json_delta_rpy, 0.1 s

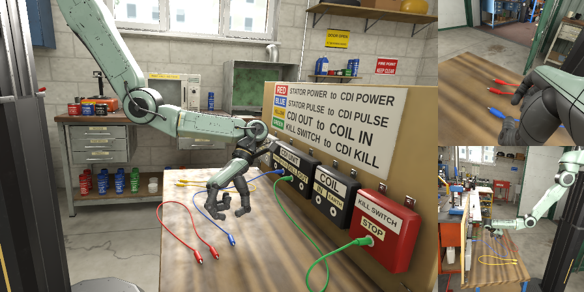R 494 -263 44, 8 -42 -91, -98 -17 0, 14, tips 22 33 129, 23 80 131, 7 52 89, -13 48 79. Base. Camera 337 -809 395, 21 94 -26, 98 -20 4

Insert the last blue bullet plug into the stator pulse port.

{"arm": {"position": {"x": -0.5, "y": -2.1, "z": -2.5}}}
